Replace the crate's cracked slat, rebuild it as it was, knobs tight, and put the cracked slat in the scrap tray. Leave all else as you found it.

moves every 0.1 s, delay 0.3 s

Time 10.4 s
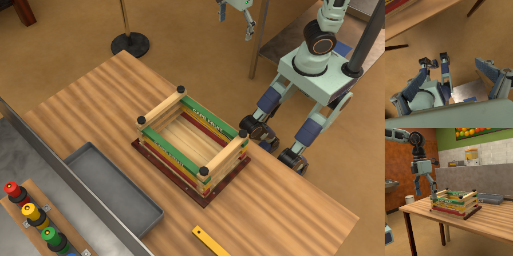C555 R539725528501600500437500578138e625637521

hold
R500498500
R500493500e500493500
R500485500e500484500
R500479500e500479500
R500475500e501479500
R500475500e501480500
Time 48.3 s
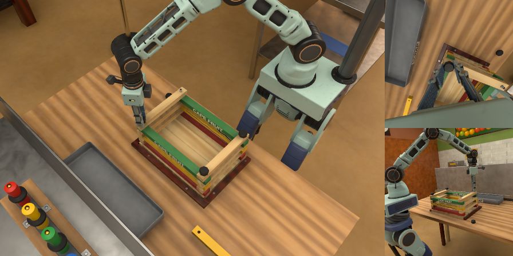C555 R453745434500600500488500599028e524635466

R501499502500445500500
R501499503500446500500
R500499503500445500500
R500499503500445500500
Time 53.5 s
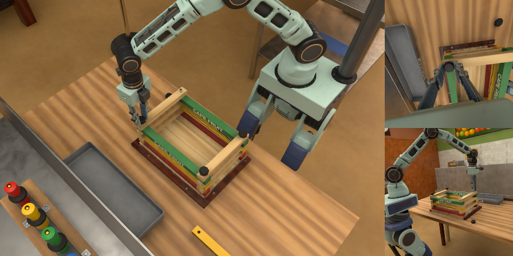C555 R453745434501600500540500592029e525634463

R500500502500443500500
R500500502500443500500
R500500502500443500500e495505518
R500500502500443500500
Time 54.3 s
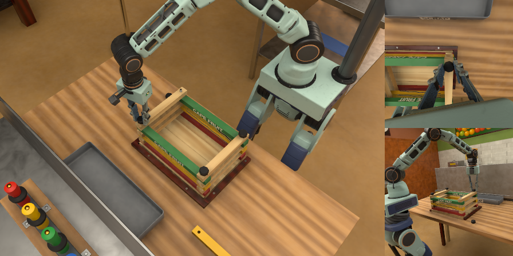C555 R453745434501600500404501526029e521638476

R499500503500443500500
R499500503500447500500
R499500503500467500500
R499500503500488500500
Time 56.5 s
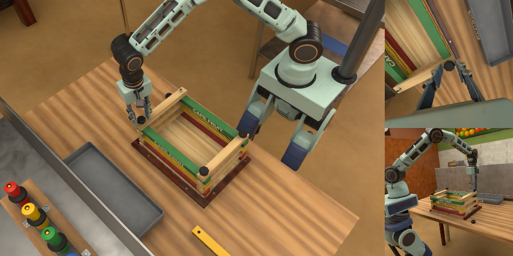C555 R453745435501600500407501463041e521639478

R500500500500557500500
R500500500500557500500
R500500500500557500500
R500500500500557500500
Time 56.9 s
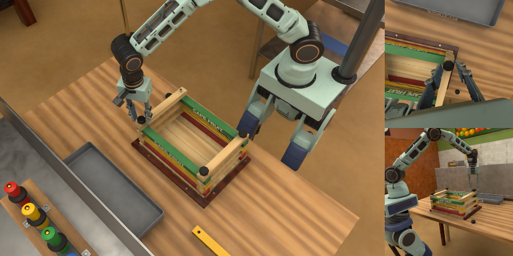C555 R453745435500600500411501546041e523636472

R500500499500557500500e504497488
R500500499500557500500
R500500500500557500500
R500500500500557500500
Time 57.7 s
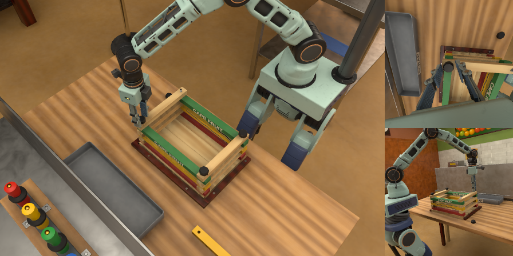C555 R453745435500600500558500581041e527633459

R500500500500557499500e503501487
R501501499500557499500
R500501499500555500460
R500500500500538500500
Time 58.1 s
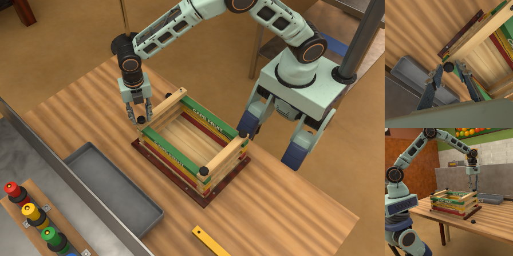C555 R453745435500600499600500509041e529634453

R500500500500515500500
hold
hold
hold
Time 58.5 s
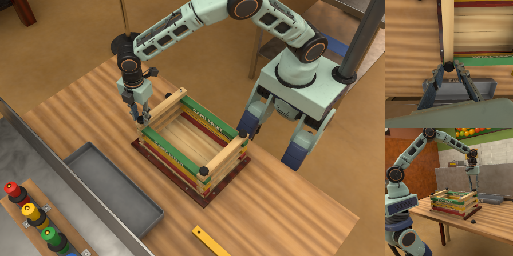C555 R453745435500600499584499446029e530634449

R500500501501498500500
R500500501501481500500
R500500501501459500500
R500500501500446500500
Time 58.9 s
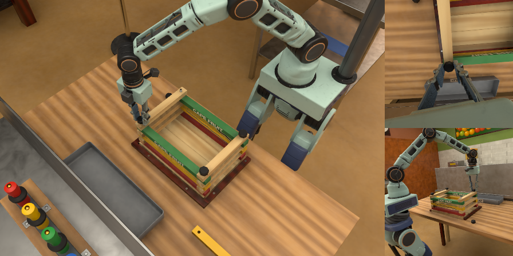C555 R453745435500600499584500446029e530634449

R500500501500443500500e496499518
R500500501500443501500
R500500501500444501500
R501500501500443501500
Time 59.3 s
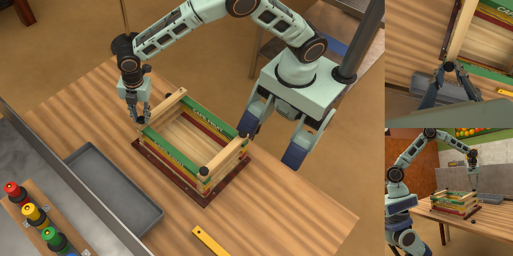C555 R453745435501600500600499505029e528634454

R501500501500443501500
R501500501500443501500
R501500502500443500500e495501518
R501500502500443500500
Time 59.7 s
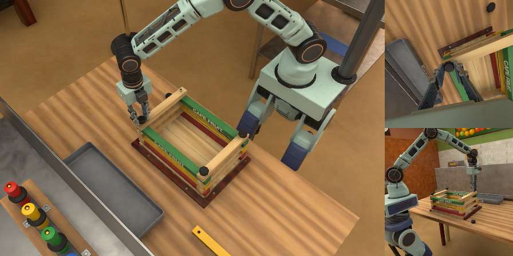C555 R453745434500600500563500578029e527634460

R501500502500443500500
R501500502500443500500
R500500502500444500500
R500500502500444500500e495505517
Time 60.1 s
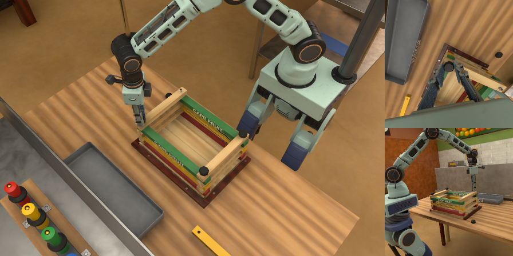C555 R453745434500600500482500598029e524635467

R500500503500443500500
R500500503500443500500
R500500503500443501500
R500500503500443501500
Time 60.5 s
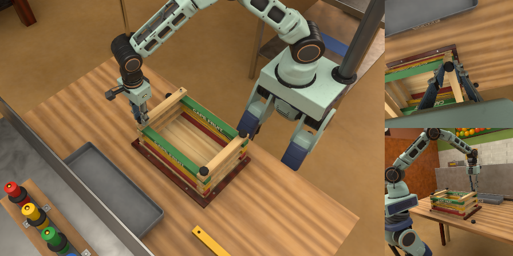C555 R453745434501600500414501552029e522637473

R500500503500443501500e495507517
R500500503500443501500
R500500503500443501500
R500500503500443501500
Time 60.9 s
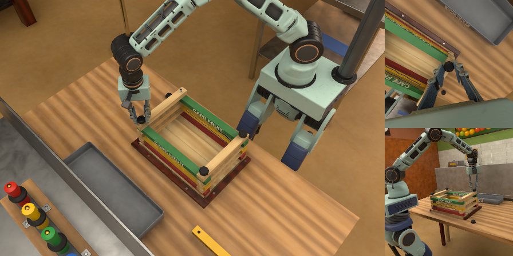C555 R453745434501600500405501470029e520640479

R499500503500445501500e495510516
R499500503500463501500
R499500503500485501500
hold
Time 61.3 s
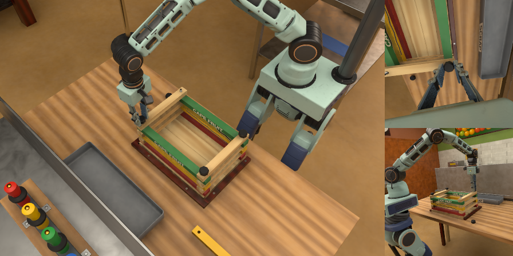C555 R453745434501600500460500408029e518644485

hold
R500500500500500500500
hold
hold
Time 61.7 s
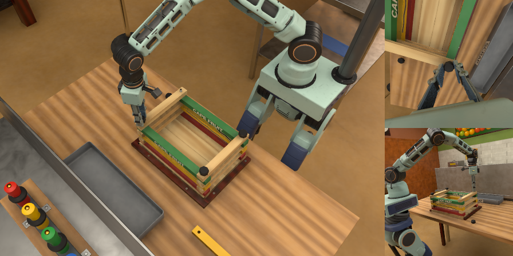C555 R453745434501600500483500401029e517644486

hold
R500500501500500500512
hold
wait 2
R500500499500501500500
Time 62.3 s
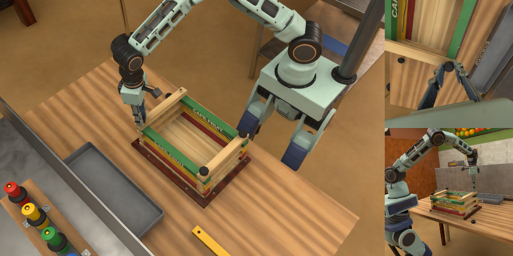C555 R453745434501600500483500401035e517644486

R500500500500516500500
R500500502500538500500
R500500502500552500500
R500500500500556500500
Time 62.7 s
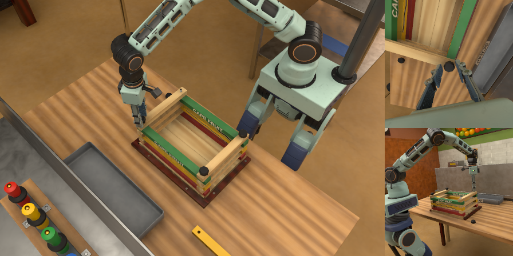C555 R453745434501600500480500402041e518644486

R499500500500557500500
R500500500500557500500e505493488
R500499500500556500500
R500500500500557500500
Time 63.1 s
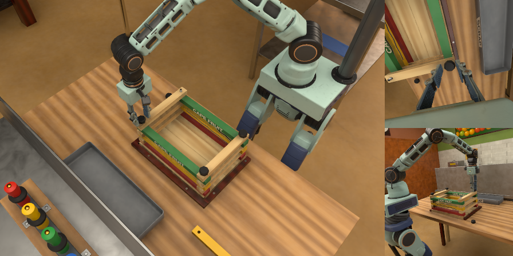C555 R453745435501600500418500443041e520640480

R500500499500556500500
R501500499500557500500
R500500500500556500500
R500500500500556500500
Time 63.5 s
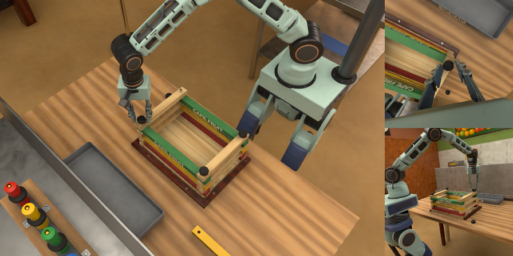C555 R453745435500600500403500524041e522637474

R500500500500556500500e503497488
R500500499500556500500
R500500500500557500500
R500500500500557500500
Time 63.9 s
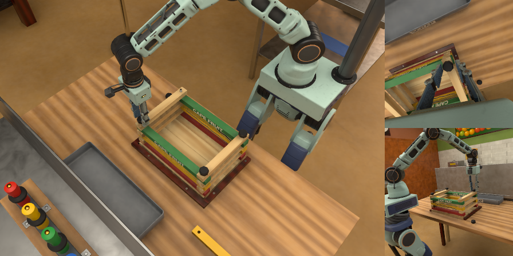C555 R453745435500600500453500588041e524635468

R500500500500556500500
R500500500500556500500
R500500500500556500500
R501500499499556500500
